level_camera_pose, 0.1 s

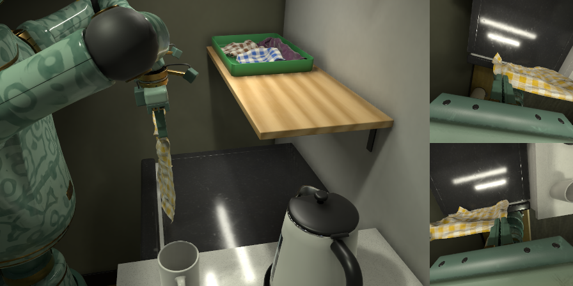R -128 386 756, 7 100 3, 20 1 -98, 2. L -175 401 957, 8 100 1, 21 -1 -98, 2. Base. Camera 679, -1 48 87, 100 1 0
R468596439507600503520501402002 L456600489508600501521499402002 B500500500

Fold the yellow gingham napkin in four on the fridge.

R467592439503600502520501402000 L455597489505600501521500402001
